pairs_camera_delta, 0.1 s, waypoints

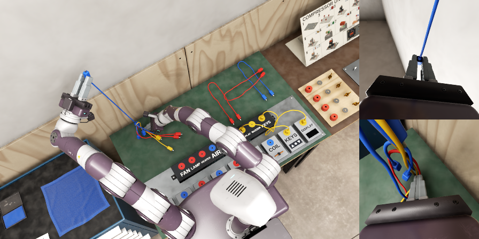R -176 51 1673, -60 36 71, -9 -92 39, 0. L -316 -138 1048, 40 -91 -12, -86 -42 30, 15. Base. Camera 1554, -12 -39 -91

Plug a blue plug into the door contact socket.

R: position x=+4 y=+5 z=+7 rotation rx=-0.3 ry=+0.7 rz=-0.7 | L: position x=+0 y=-2 z=-4 rotation rx=+0.4 ry=+0.4 rz=+0.0 grip=-14 | base forward=+0 left=+0 turn_left=+0.0
